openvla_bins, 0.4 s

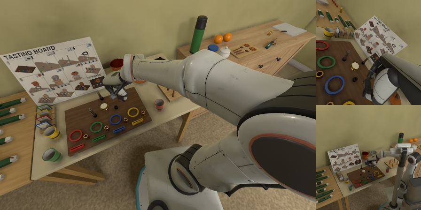R -212 -41 669, -4 54 84, -83 -49 27, 0, tips 24 51 154, 26 80 156, 9 64 89, -14 61 80, -31 59 72. Base. Camera 614, 0 -58 -82

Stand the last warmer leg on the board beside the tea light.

110 146 133 128 127 127 0 128 128 128 128 128 128 128 128 128 128 128 128 128 128 128 128 128 128
